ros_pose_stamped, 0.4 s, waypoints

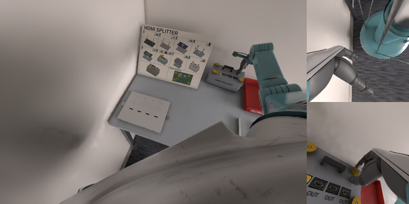R 380 -749 950, 0 0 -100, 42 -91 0, 20, tips 15 22 125, 16 71 125, 6 44 74. L -22 257 644, -71 0 -70, -70 3 71, 96, tips 15 12 123, 21 -106 124, 4 -106 125. Base. Head -26 57. Camera 94 -30 1480, 49 -23 -84, -43 -90 0
right_pose: {position: {x: 0.3803, y: -0.7494, z: 0.9496}, orientation: {x: 0.977, y: 0.213, z: -0.001, w: 0.002}}
right_gripper: {position: 0.0198}
right_thumb: {thumb_x: 0.0147, thumb_y: 0.0225, thumb_z: 0.1247}
right_index: {index_x: 0.0155, index_y: 0.0708, index_z: 0.1251}
right_middle: {middle_x: 0.0064, middle_y: 0.0437, middle_z: 0.0738}
left_pose: {position: {x: -0.0223, y: 0.2565, z: 0.6441}, orientation: {x: 0.644, y: -0.661, z: -0.268, w: 0.277}}
left_gripper: {position: 0.0960}
left_thumb: {thumb_x: 0.0151, thumb_y: 0.0120, thumb_z: 0.1231}
left_index: {index_x: 0.0212, index_y: -0.1057, index_z: 0.1242}
left_middle: {middle_x: 0.0041, middle_y: -0.1062, middle_z: 0.1253}
base: {forward: 0.0000, left: 0.0000, turn_left: 0.000}
head: {pan: -0.445, tilt: 1.001}

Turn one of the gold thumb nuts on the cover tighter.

right_pose: {position: {x: 0.3800, y: -0.7500, z: 0.9495}, orientation: {x: 0.911, y: 0.413, z: -0.002, w: 0.001}}
right_gripper: {position: 0.0199}
right_thumb: {thumb_x: 0.0148, thumb_y: 0.0225, thumb_z: 0.1248}
right_index: {index_x: 0.0161, index_y: 0.0700, index_z: 0.1250}
right_middle: {middle_x: 0.0063, middle_y: 0.0437, middle_z: 0.0738}
head: {pan: -0.443, tilt: 1.001}
